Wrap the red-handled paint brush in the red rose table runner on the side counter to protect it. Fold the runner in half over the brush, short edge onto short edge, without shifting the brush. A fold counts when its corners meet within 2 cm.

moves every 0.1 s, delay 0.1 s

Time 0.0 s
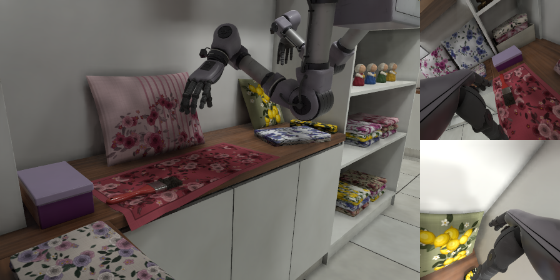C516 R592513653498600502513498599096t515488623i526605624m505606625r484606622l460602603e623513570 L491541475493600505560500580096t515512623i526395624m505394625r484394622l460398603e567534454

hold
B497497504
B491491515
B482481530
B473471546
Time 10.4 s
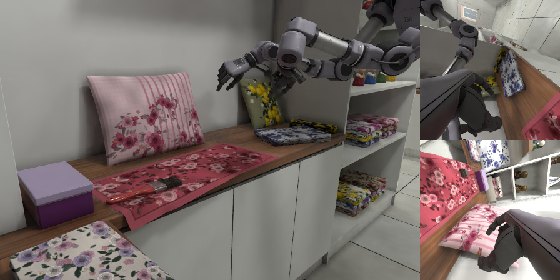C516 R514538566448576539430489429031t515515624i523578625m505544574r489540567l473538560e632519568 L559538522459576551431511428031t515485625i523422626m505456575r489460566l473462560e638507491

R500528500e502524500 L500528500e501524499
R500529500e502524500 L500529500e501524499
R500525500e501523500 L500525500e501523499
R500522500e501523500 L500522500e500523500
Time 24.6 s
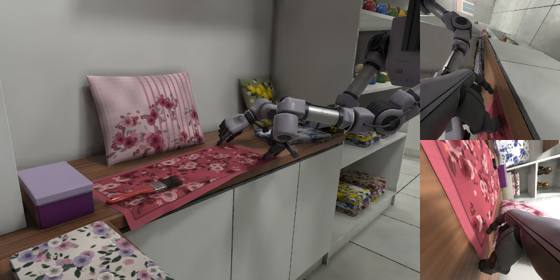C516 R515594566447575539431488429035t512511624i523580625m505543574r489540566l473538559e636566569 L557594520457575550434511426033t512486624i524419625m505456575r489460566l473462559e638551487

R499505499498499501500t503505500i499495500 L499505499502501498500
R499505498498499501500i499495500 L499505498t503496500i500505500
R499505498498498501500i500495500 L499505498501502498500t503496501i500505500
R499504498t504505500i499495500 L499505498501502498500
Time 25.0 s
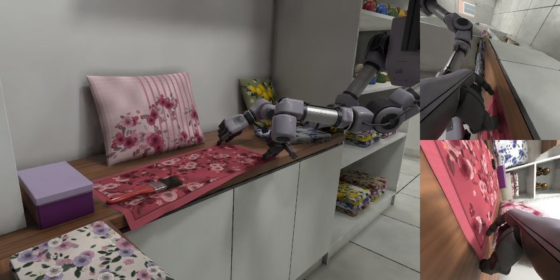C516 R514594565445575538432487428031t511512624i523574626m505543574r489540566l473538559e636566569 L556594520458575551434513426027t512481623i523422626m505456575r489460566l473462559e636550486

R499505498i499495500 L499505498t503497501i500505500
R499505497498499501500t504505501i499494500 L500505498502501498500t503497501i500505500
R500505498498498501500t504506501i499495500 L500505498t503498501
R500505498498498501500i499494500 L500505498502502498500t503498501i500505500
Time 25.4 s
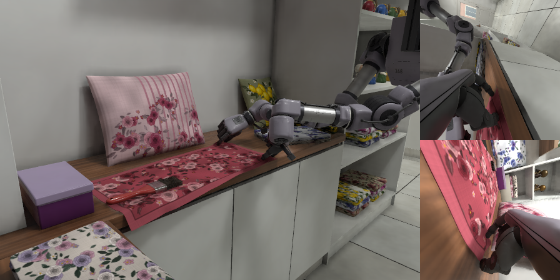C516 R513594564443574536433485427028t510513624i522569626m505543574r489540566l473538559e635566569 L555594519460575553433515428019t512476624i523427626m505456575r489460566l473462559e634547484

R499505498498498501500i500494500 L500505499t503497501i500505500
R499505498t505507500i499493500 L499505498501502498500t503497500i499506500
R500505498497498501500t505508500i499493500 L500505498501501498500t503496500i500506500
R500505498497498501500t505508500i499493500 L500505498t503496500i500507499
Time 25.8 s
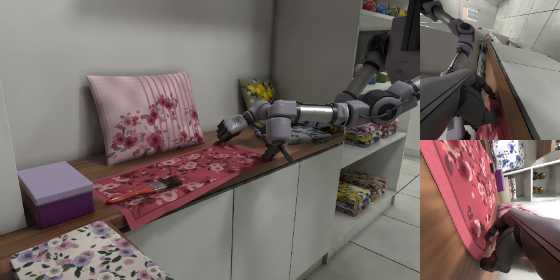C516 R512594563442574534435483426022t510516625i522562626m505543574r489540566l473538559e635566569 L553595518462574555431517430013t512471624i523430626m505456575r489460566l473462559e630542482

R500505498498498501500t504508500i499492499 L501504498i499508499
R499505497t504508500i499492499 L501504498
R499505497t504508500i499492499 L501504497t502497501i499506500
R500504497499500500500t504508500i499493499 L500503496i499507500
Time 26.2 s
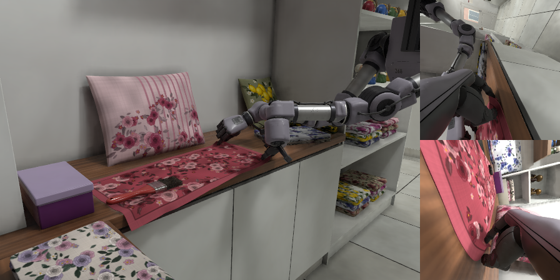C516 R511594562440573532437481425011t511523625i521554626m505543574r489540566l473538559e635566570 L553594517462574556431518430007t513467624i522434626m505456575r489460566l473462559e628539480

R500504498t503507500i499494499 L500503496t502497500
R500504498t503508500i499494498 Lt501495500i499510499
R500504498t503507500 L500504497t501495500i499511499
Rt503507500 L501504498i499511498
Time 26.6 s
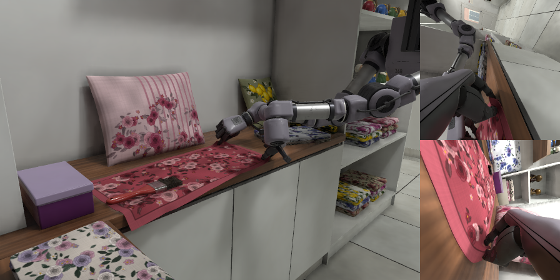C516 R510594562439573531437480425001t513530625i521549625m505543574r489540566l473538559e634565569 L552594517463574556431519430002t514463624i522436627m505456575r489460566l473462559e627536480

Rt502508499 Lt501495500i499513498
Rt502507499 Lt500494500i499507498
Rt502508499 Lt500493500
Rt502504499i500499499 Lt501493499
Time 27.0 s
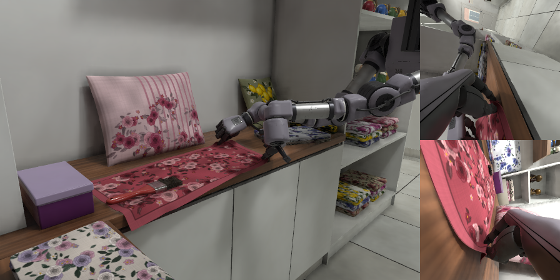C516 R510594561439573531437480425000t513534625i520548625m505543574r489540566l473538559e634565569 L552594516463574556431519430000t514460625i521441627m505456575r489460566l473462559e626535479

Rt502512496i499491496m500500499r500500499 Lt501493498i499513497
Rt503519493i498483492m500500497r500500497l500500497 Lt502486494i498521493m500500497r500500498l500500498
Rt504524491i498477489 Lt503480491i497529489r500500497
Rm500500497r500500497 Lt504478490i498530487m500500497l500500497
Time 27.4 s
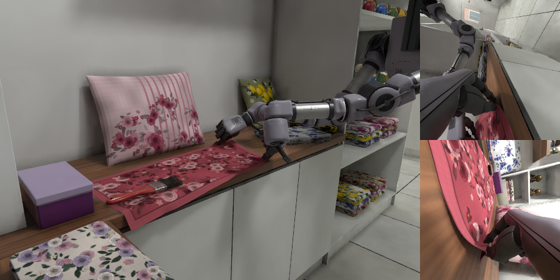C516 R510594561439573531437480425000t513535625i521548625m505543572r489540564l473538558e634565569 L552594516463574556431519430000t513455624i521443627m505456573r489460565l473462558e626535479

R502502500t504523491i498479489m500500497r500500497l500500498 L502503499t504480491m500500497r500500497
R503499501500501498500m500500497l500500498 L504500501i498526488m500500497r500500497l500500498
R503495501501502498500t504523492m500500497r500500497l500500498 L504495502t506481492i498525489m500500497l500500498
R499489498502502498500t504521493i499481491m500500497r500500497l500501498 L501489500t506483493i498522490m500500497r500500497l500500498
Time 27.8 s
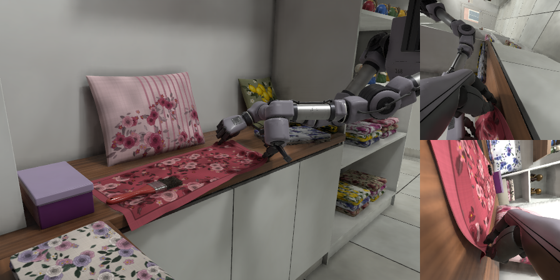C516 R511594561441574532436481425000t513535625i520548625m505543569r489540561l473538555e634565569 L553594516463574555431518430000t510454624i521447626m505456569r489460561l473462555e627538480

R494482494502502498500t503515495i499487494m500500497l500501498 L495482495499499501500t506489496i499515494m500500497l500499498
R490476490t503512497i499490496m500500497r500501497l500501498 L491477491498498502500t505492498i499512496m500500497r500499497l500499498
R489474489501501499500m500500497l500501498 L490475490m500500497l500499498
R490475489501501499500m500501498 L491476490499499500500m500500497r500499498l500499498
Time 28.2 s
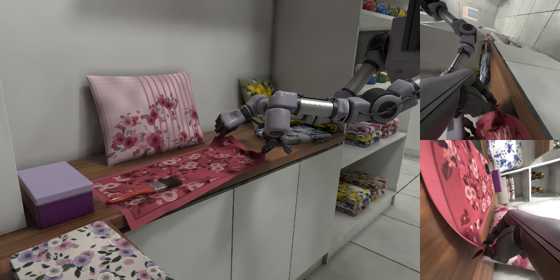C516 R509586559443575534434484426000t512535625i520547624m505543565r488541558l473539552e631562567 L551586514460575553432516428000t510455624i521447626m505456566r488459558l473461553e629541480

R491479491501501499500r500501499l500501499 L492479491m500499498r500499498
R495488494m500502499r500502499 L495488494m500499498r500499499l500499499
L499497498r500499499
Lr500499500
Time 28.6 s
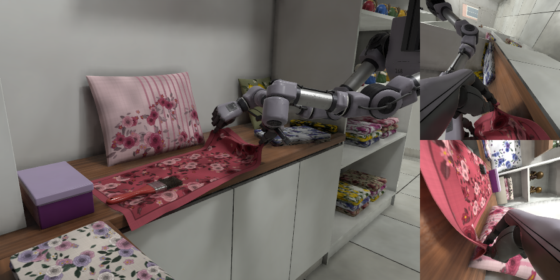C516 R506579556444575536433485427000t512535625i520547625m505545563r488542556l472540551e626557563 L548579511460575553433515428000t510455624i521447626m505455563r488458556l472460551e627537478

L500500501500500501500
hold
hold
hold
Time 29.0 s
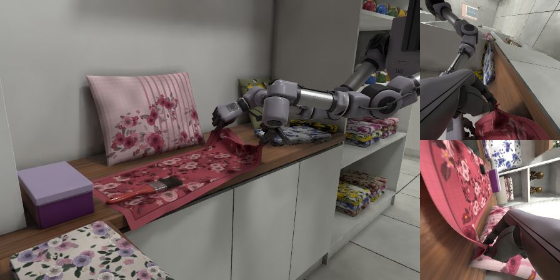C516 R506580556444575536433485427000t512536625i520547625m505545563r488543556l472540551e627557563 L548579511460575553433515428000t510455624i521447626m505455563r488457556l472460551e627537478

hold
B503502500
B509507500
B517513500
B525518500
B532523500
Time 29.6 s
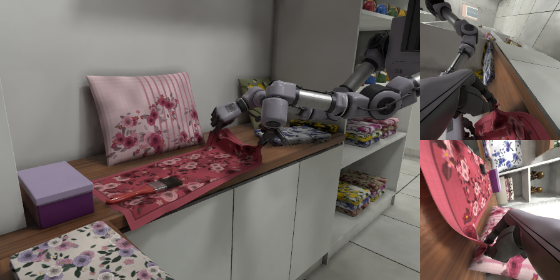C516 R504580554444575536433485427000t512536625i520547625m505545563r488543556l472540551e624557560 L546580509460575553433515428000t510455624i521447626m505455563r488457556l472460551e624537475

B539528500
B544532500
B549535500
B554538500
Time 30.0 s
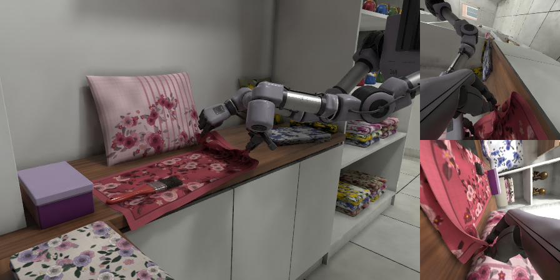C516 R490580540444575536433485427000t511536625i520547625m505545563r488543556l472540551e611557547 L532580495460575553433515428000t510455624i521447626m505455563r488457556l472460551e611537462

R498499499 B556540500
B558542500
B559543499
B560543499
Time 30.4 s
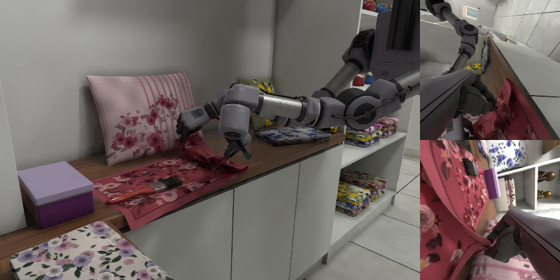C516 R470579520444575536433485427000t511536625i520547624m505545563r488543556l472540551e591557527 L512579475460575553433515428000t510455624i521447626m505455563r488457556l472460551e592537442

B558542500
B556540501
B554539500
B548535500
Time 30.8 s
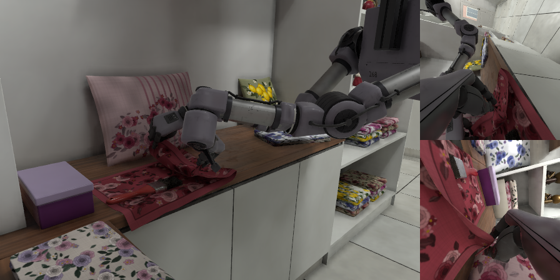C516 R450580498444575536433485427000t510536625i520546624m505545563r488543556l472540551e570557505 L492580453460575553433515428000t510455624i521447626m505455563r488457556l472460551e571537420

B545532500
B538527500
B531522500
B525518500
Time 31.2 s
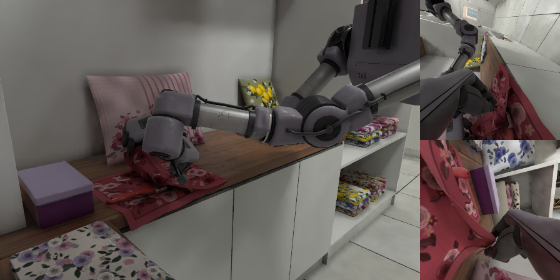C516 R433579481444575536433485427000t510536625i520546624m505545563r488543556l472540551e554557489 L475579436460575553433515428000t510455624i521447626m505455563r488457556l472460551e555537404

B517512500
B509507500
hold
L502501502
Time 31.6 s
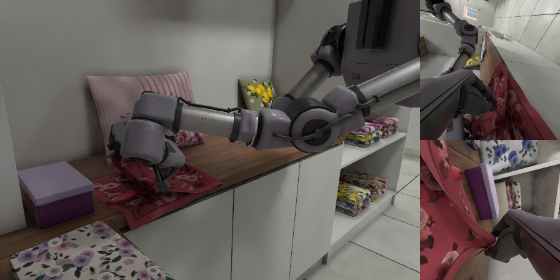C516 R426579474444575536433485427000t510537625i520546624m505545563r488543556l472540551e547557482 L468579430460575553433515428000t510455624i521447626m505455563r488457556l472460551e548537397

hold
hold
hold
hold
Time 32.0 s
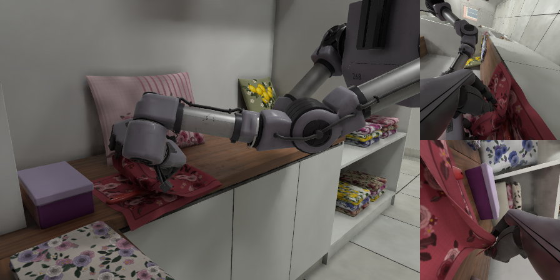C516 R427580475444575536433485427000t510537624i520546624m505545563r488543556l472540551e548557482 L469580430460575553433515428000t510455624i521447626m505455563r488457556l472460551e548537397

hold
hold
hold
hold
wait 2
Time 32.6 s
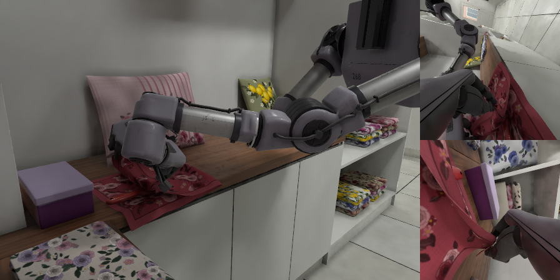C516 R427580475444575536433485427000t510537624i520546624m505545563r488543556l472540551e548557482 L469580430460575553433515428000t510455624i521447626m505455563r488457556l472460551e548537397

R493511496 L499511500500495500500
R487522492 L498522498499490500500
R484527487 L494528493500489499500t506490497i499513495
R484524484t506513496i499490495 L488523487500490500500t506491497
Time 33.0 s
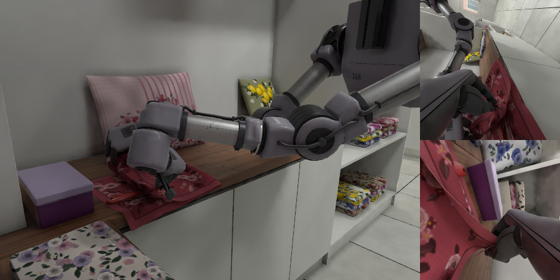C516 R424585473444575536433485427000t509537624i520546624m505545563r488543556l472540551e546555482 L468585430456575549439515422000t510455624i521447626m505455563r488457556l472460551e550541397

R483518483t507515495i499488494 L484517483500490500500t506490497
R484512484500500500500t507517495i499487494 L485512484499490501500t506489496i499515494
R488508488t508519494i499485493 L488508488500490501500t506490497i499514495
R492505490t507517495i499487494 L492505491500491500500t505491497i499513495
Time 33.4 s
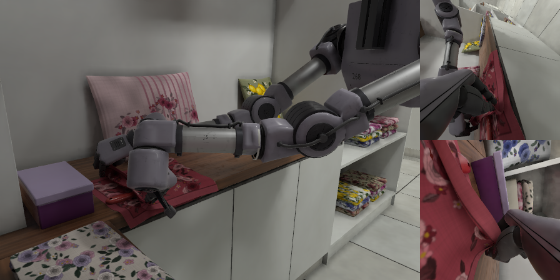C516 R417592466445575536433486427000t509537624i520545624m505545563r488543556l472540551e538545479 L462592423449575542450514414000t510455624i521447626m505455563r488457556l472460551e549538394

R496502494t508519494i499486493 L495502494500494500500
Rt507513496i499491496
R500500500499500500500t507511497i499493497 Lt506489497
R500500500
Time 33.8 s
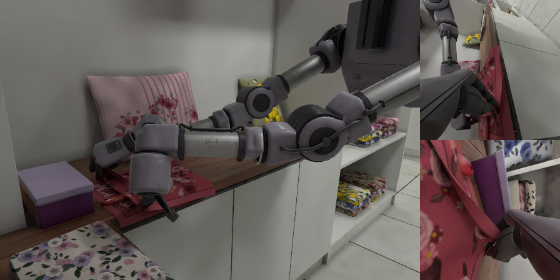C516 R415593464445575536433486427000t509537624i520545624m505545563r488543556l472540551e533538478 L460593421446575539457515411000t509457624i521449626m505455562r488457556l472460551e550540393

hold
hold
Li499511496
hold
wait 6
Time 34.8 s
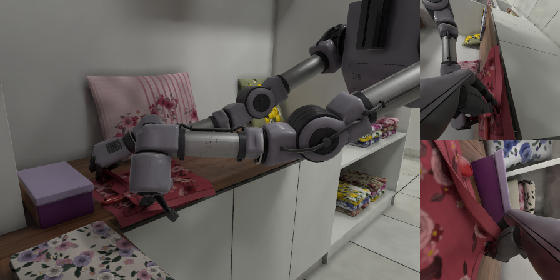C516 R415593464445575536433485427000t510536625i520547624m505545563r488543556l472540551e533538478 L460593421446575539457515411000t509456624i521449626m505455562r488457556l472460551e550540393

hold
hold
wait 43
Rt505511497i499492496 Li499511496m500500501
Rt505506498i500498499m500499504r500499503l500499502 Lt506496499i500504498m500501504r500501503l500501502
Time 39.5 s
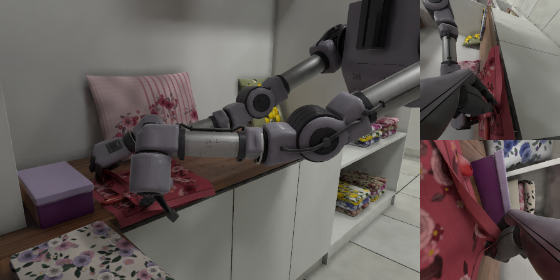C516 R415593464445575536433485427000t510536625i520547624m505545563r488543556l472540551e533538478 L460593421446575539457515411000t509456624i521449626m505455562r488457556l472460551e550540393

Rt505499499i501509501m500499506r500499505l500499504 Lt506507500i501495500m500502507r500503506l500501504
Rt504494500i501514501m500499510r500497508l501497506 Lt505512500i501489500m500500506r500501507l501502508
Ri501514500m500499508r500498507l501498506 Lt506512500i501487500m500501508r500501506l501502506
Ri501509500r500499505l500499504 Lt503509499i501488498m500500506r500500505l500501504
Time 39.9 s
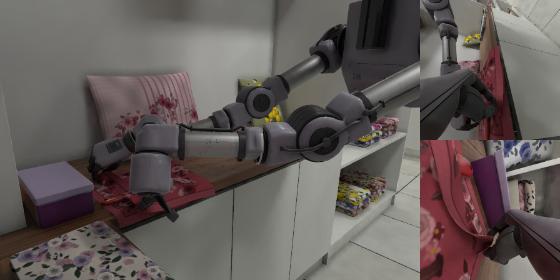C516 R415593464445575536433485427002t515534624i521557625m505544571r489540562l473538556e533538478 L460593421446575539457515411000t514464625i521444627m505456569r489459563l473462557e550540393

Ri500503500 Lt501504500i501495499
Rl500500501 Lt500501500i500499500r500500501l500500501
Rr500500501 Li500499501
Ri500499500 Lt500492498i500505498m500500499r500500499l500500499
Lt501485496i499512496m500500497r500500497l500500497
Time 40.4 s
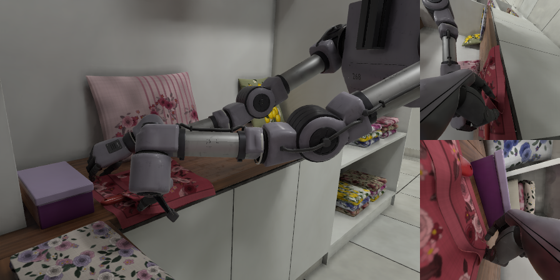C516 R415593464445575536433485427007t515531625i522563625m505543574r489540566l473537559e533538478 L460593421446575539457515411009t516470624i522436626m505456574r489460566l473462560e550540393

Lt501483495i499514495
R499500500500499500500 L499500499t501487496i499511496m500500497r500500497l500500497
R498500498499496502500 L497500497500499500500t501492498i500507498m500500497r500500497
R496500497497492503500 L494500494500498500500t501496499i500504499m500500497l500500498
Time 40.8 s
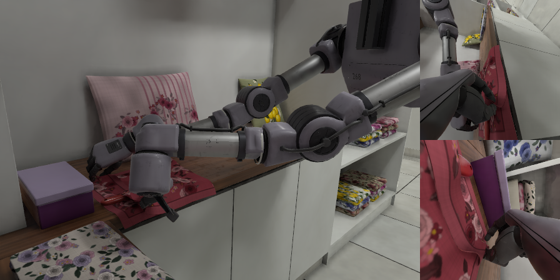C516 R415593464444575535433485427007t515531625i522562625m505543574r489540566l473537559e533538478 L460593421446575539457515411000t515459622i521444623m505456571r489460563l473462556e550540393

R495501496496490504500 L493500493500497500500t501498500i500502500m500500497r500500497l500500498
R493499495496489504500 L492499492500496500500t501500500i500500501m500500497r500499497l500499498
R494498494496488504500 L492497492500496500500t500502501i500499501m500500497l500499498
R494495494496489504500 L493495492i500498501r500499499l500499499
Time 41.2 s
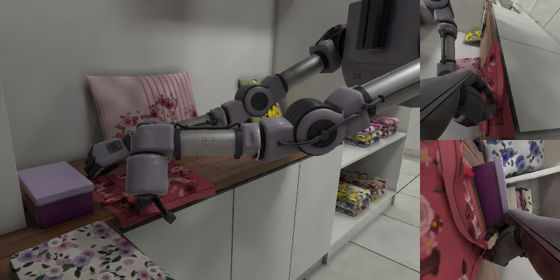C516 R413593462437573525444479420007t515531625i522562625m505543574r489540566l473537559e532536480 L458593418445575537460515409000t515460622i521443624m505456568r489459559l473462554e547536391

R496491496497492503500 L494492494500498500500t500502501m500500501r500500501l500500501
R497487497498495501500 L496488497m500500502r500500502l500500502
R500484499 L499484499i500499500m500500503r500501503l500500503
R501481500 L501480500t500501500m500500503r500501503
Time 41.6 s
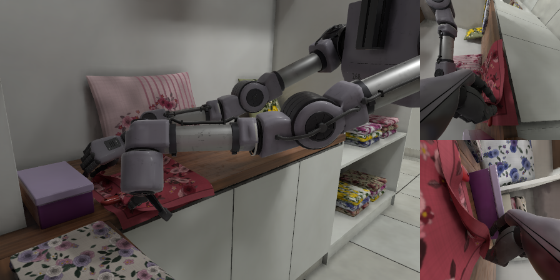C516 R411589460431571514455473415007t515531625i522562625m505543574r489540566l473537559e530535483 L455589416444575535463515408000t515462624i521441625m505456567r488459559l473462554e546534390

R502478501500502499500 L503478502m500500503r500501503l500501502
R502478501501504499500 L503479503500501500500m500500503l500501502
R502487501 L502488502t500504501i500499501m500500504r500500504l500501503
L500496501t500506501i500497501l500500503
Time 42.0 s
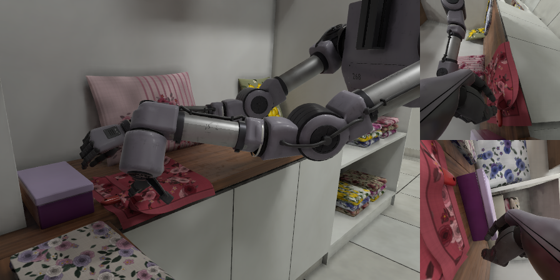C516 R412581460432572516453474416007t515531625i522562625m505543574r489540566l473537559e533541482 L456581416444575535463515408000t515463624i522441625m505456571r489460563l473462557e549539391

hold
Lm500500501
hold
hold
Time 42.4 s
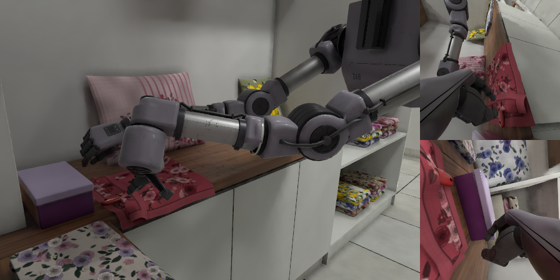C516 R412580461433572517452474416007t515531625i522562625m505543574r489540566l473537559e534541482 L456580417444575535462515409006t515468625i522438626m505456574r489460566l473462560e549539391

hold
R500500499 L501500499
R502500496 L504500497 B502500497
R506500492500499500500 L508500494500499500500 B506501493
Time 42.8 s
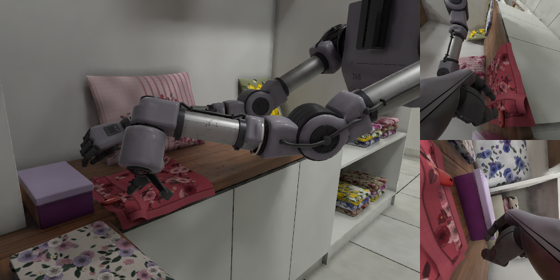C516 R412580460433572517452474416007t515531625i522562625m505543574r489540566l473537559e534541482 L456580417444575535462515409007t515469624i522438626m505457574r489460566l473462560e549539391

R509500488500498500500 L511500491500498500500 B510501489
R510500485500497500500 L513500489500497500500 B512502487
R511499483500497500500 L515500488500497500500 B513502486
R512501484500497499500 L517500488500497500500 B513502485
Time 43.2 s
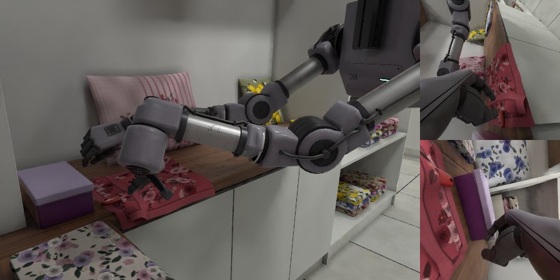C516 R412580460432572517452474416007t515531625i522562625m505543574r489540566l473537559e534544481 L456580417444575535462515409007t515469624i522438626m505457574r489460566l473462560e549547392

R510500486500497500500 L515500489500498500500 B512502487
R508500489 L511500492500498500500 B509501489
R505500492500499500500 L507501495 B506501493
L504501497
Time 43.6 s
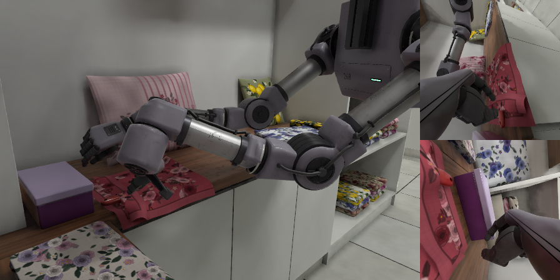C516 R411580461432572517452474416007t515531625i522562625m505543574r489540566l473537559e534548480 L456580417444575535462514409007t515469624i522438626m505457574r489460566l473462560e549554391

hold
hold
hold
hold
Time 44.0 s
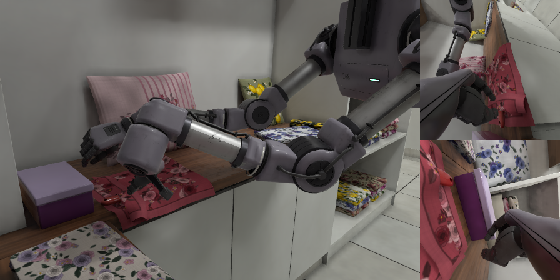C516 R412580461433572517451474416007t515531625i522562625m505543574r489540566l473537559e534548480 L456580417444575535462515409007t515469624i522438626m505457574r489460566l473462560e549555391

R502500501t500501500 L501500503i500501500
R515501509499499501500t500504500i499497500 L508501517500503500500t500503500i500497500
R530503518499498501500t500506500i499496500 L516502531500507500500t500507500i500494500
R536509527499498501500i499495500 L521506537500509500500
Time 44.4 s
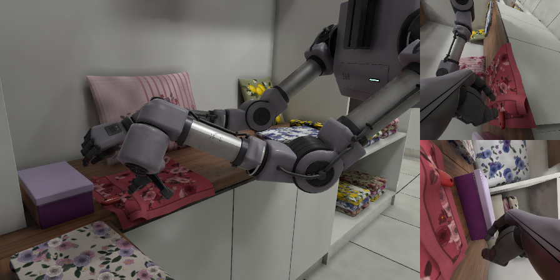C516 R413580461432572516452474416006t515532625i522561625m505543574r489540566l473537559e537551480 L457580419445575536461514409007t515469624i522438626m505457574r489460566l473462560e549556393

R532513529t500505500i499495500 L521512532500509500500
R524519525t500505500i499495500 L516517524500510500500
R518523520t500505500i499495500 L512523517500509500500i500499500
R510524511t500505500i499495500 L506523508500506500500
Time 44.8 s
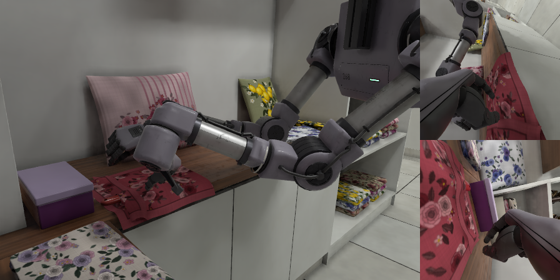C516 R427585472431571514454472416000t515538625i521555626m505543574r489540566l473537559e549564486 L465584432450575543449514415016t515475624i522432626m505457574r489460566l473462560e553558401

R503521503t501504499i500496499r500500499 L500520501
R495514495t501510497i499489496m500500498r500500498l500501498 L493512493500499500500
R491507490t502517493i499483492m500500497r500500497l500500497 L488505489500498500500
R489501488t501509497i499491497m500500497r500500497 L486501487500497500500
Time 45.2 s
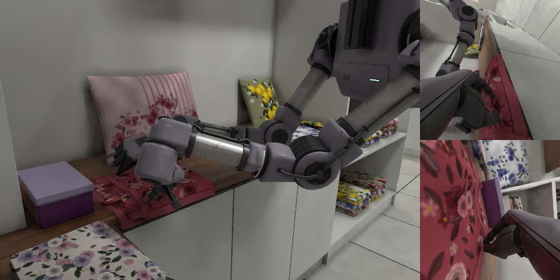C516 R429593474431571514454472416000t515542625i521551626m505543574r489540565l473537559e552566489 L466592434452575545445515418017t515476624i522431626m505457574r489460566l473462560e552558401

R488499487t502507498i500493498m500500497r500500497l500500498 L487500486500497500500
R488500487t503513495i499487494m500500497r500500497l500500498 L487500486500496500500
R487499487t504519493i499481491m500500497r500500497l500500498 L487500486500496500500
R487499487t504519492m500500497r500500497l500500498 L486500486500496500500
